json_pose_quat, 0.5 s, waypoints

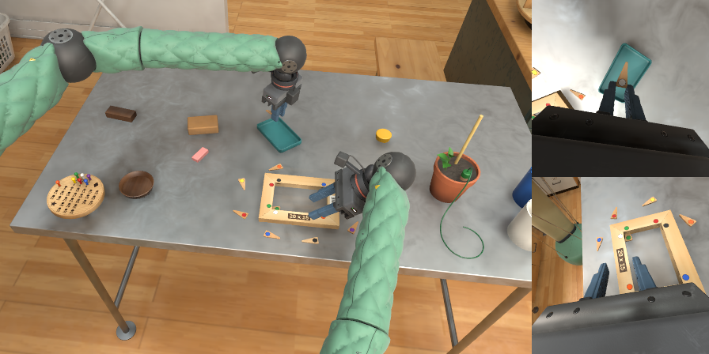R 893 64 66, -57 44 -69, 61 79 0, 42. L 978 360 97, 1 14 -99, 95 32 5, 17. Camera 461 -371 867, 36 54 -76, 85 -53 2
{"right": {"position": [0.893, 0.064, 0.066], "rotation": [0.374, -0.295, -0.870, -0.128], "gripper": 0.042}, "left": {"position": [0.978, 0.360, 0.097], "rotation": [0.037, -0.582, -0.811, -0.057], "gripper": 0.017}}

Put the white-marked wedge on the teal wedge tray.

{"left": {"position": [0.993, 0.379, 0.054], "rotation": [0.072, -0.675, -0.731, -0.064], "gripper": 0.000}}
